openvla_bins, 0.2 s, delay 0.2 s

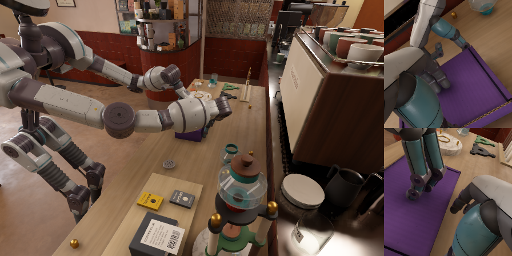R 86 4 1133, -27 75 60, 25 -55 80, 68, tips 21 -2 153, 21 118 155, 9 54 93. L -32 -71 1151, -10 80 59, -96 -24 16, 75, tips 21 -11 154, 30 -105 154, 5 -107 154. Base. Camera 693, 1 -82 -57

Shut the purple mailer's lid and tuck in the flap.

133 128 120 128 130 129 134 128 132 128 128 124 128 128 128 128 128 121 123 128 128 128 148 128 125 127 128 133 128 127 130 128 128 128 128
